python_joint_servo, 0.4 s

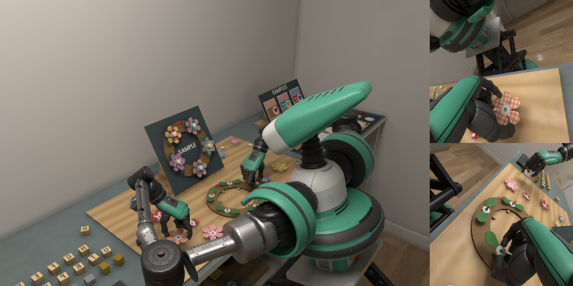R joints 111 72 -96 128 115 -61 -39, 387 -133 41, -4 -2 -100, 0 100 -2, 8, tips 17 29 107, 18 60 108, 7 44 71, -10 41 64, -21 39 57. L joints 92 72 -71 108 125 -110 -103, 386 285 65, 0 0 -100, 84 55 0, 35, tips 15 -12 124, 15 -82 126, 6 -43 72, -10 -40 63, -22 -40 57. Torso joints 147. Base. Camera -290 842 829, 60 -66 -45, -75 -67 -2
right.servo_j([1.940, 1.252, -1.671, 2.234, 2.012, -1.068, -0.689])
right.gripper.move(0.008)
right.move_thumb(0.017, 0.029, 0.107)
right.move_index(0.018, 0.060, 0.108)
right.move_middle(0.007, 0.044, 0.071)
right.move_ring(-0.010, 0.041, 0.064)
right.move_little(-0.021, 0.039, 0.057)
left.servo_j([1.601, 1.257, -1.231, 1.879, 2.175, -1.913, -1.799])
left.gripper.move(0.035)
left.move_thumb(0.015, -0.012, 0.124)
left.move_index(0.015, -0.082, 0.126)
left.move_middle(0.006, -0.043, 0.072)
left.move_ring(-0.010, -0.040, 0.063)
left.move_little(-0.022, -0.040, 0.057)
torso.move(0.147)
base.move(0.000, 0.000, 0.000)

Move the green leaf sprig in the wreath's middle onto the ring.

right.servo_j([1.926, 1.251, -1.678, 2.232, 2.000, -1.056, -0.695])
right.gripper.move(0.007)
right.move_thumb(0.017, 0.029, 0.106)
right.move_index(0.018, 0.059, 0.108)
right.move_ring(-0.010, 0.041, 0.063)
left.gripper.move(0.033)
left.move_thumb(0.015, -0.014, 0.124)
left.move_index(0.015, -0.081, 0.126)
left.move_little(-0.021, -0.040, 0.057)
